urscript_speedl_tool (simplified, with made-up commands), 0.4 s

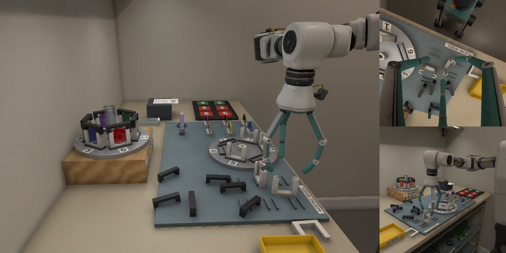R 241 326 570, 0 100 0, -9 0 -100, 79, tips 0 -46 199, 39 23 199, -40 23 199. Base. Camera 414, 0 37 93, 100 0 0

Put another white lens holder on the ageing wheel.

speedl(in_tool([-0.002, 0.003, 0.018, 0.01, 0.00, -0.01]), a=5)
rq_move(140)
set_thumb([0.000, 0.000, 0.000])
set_index([0.000, 0.000, 0.000])
set_middle([0.000, 0.000, 0.000])
set_base([0.000, 0.000, 0.000])
